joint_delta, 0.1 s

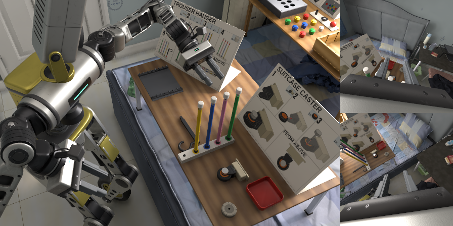R joints 85 70 -29 119 -78 103 23, 376 -278 760, 57 30 -77, 48 -88 1, 38. L joints 84 79 -62 130 69 -46 -148, 480 218 705, 83 -42 -37, -46 -88 -4, 38. Torso joints 396. Base. Camera 681 -559 1455, -27 59 -76, 91 42 0

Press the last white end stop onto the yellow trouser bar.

L491503519471430572535500 B500500500
